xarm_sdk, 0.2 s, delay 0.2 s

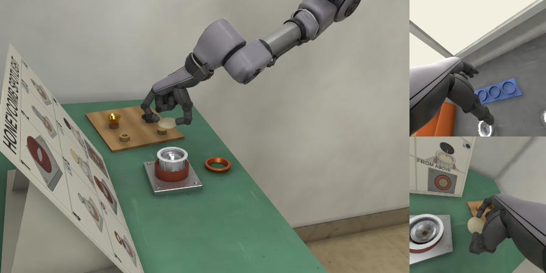R 272 -473 82, 1 0 -100, 61 -79 1, 22, tips 15 22 108, 23 71 109, 5 45 64, -12 42 57, -28 39 52. L 592 424 255, 0 0 -100, -100 0 0, 96, tips 15 12 123, 26 -105 124, 5 -106 125, -16 -106 122, -40 -102 103. Base. Camera 656 225 437, -52 -74 -43, -83 55 6
right.set_servo_cartesian([271.5, -472.7, 82.1, 179.6, -0.5, 37.4])
right.set_gripper_position(192)
right.move_thumb(14.8, 21.6, 108.1)
right.move_index(23.1, 71.5, 109.3)
right.move_middle(5.0, 45.0, 63.8)
right.move_ring(-11.7, 42.0, 57.2)
right.move_little(-27.6, 39.4, 51.6)
left.set_servo_cartesian([592.4, 424.3, 255.4, -180.0, 0.0, -90.0])
left.set_gripper_position(850)
left.move_thumb(15.0, 12.0, 123.1)
left.move_index(25.9, -105.4, 124.4)
left.move_middle(5.0, -106.2, 125.3)
left.move_ring(-16.1, -106.3, 121.7)
left.move_little(-39.7, -102.0, 103.2)
base.move(0.0, 0.0, 0.0)

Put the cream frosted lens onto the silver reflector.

right.set_servo_cartesian([301.4, -397.6, 75.8, 179.9, -1.2, 37.4])
right.set_gripper_position(60)
right.move_thumb(15.5, 25.9, 107.1)
right.move_index(23.2, 67.5, 108.2)
right.move_middle(5.0, 45.0, 63.7)
right.move_ring(-11.4, 41.2, 57.6)
right.move_little(-27.2, 39.1, 52.4)
left.set_servo_cartesian([592.6, 424.7, 255.7, -180.0, 0.0, -90.0])
base.move(0.0, 0.2, 0.0)
